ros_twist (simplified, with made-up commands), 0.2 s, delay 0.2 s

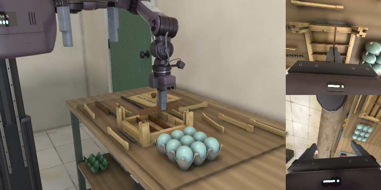R 440 6 381, 1 -1 -100, 0 100 -1, 110. L 335 385 105, 0 0 -100, 93 -37 0, 3. Base. Camera 889 -352 416, -63 72 -28, 76 65 -3

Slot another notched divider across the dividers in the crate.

right_twist: {linear: {x: -0.003, y: 0.001, z: 0.001}, angular: {x: 0.00, y: 0.00, z: 0.00}}
right_gripper: {position: 0.110}
left_twist: {linear: {x: 0.000, y: -0.008, z: -0.012}, angular: {x: 0.00, y: 0.00, z: 0.00}}
left_gripper: {position: 0.000}
cmd_vel: {linear: {x: 0.000, y: 0.000}, angular: {z: 0.00}}
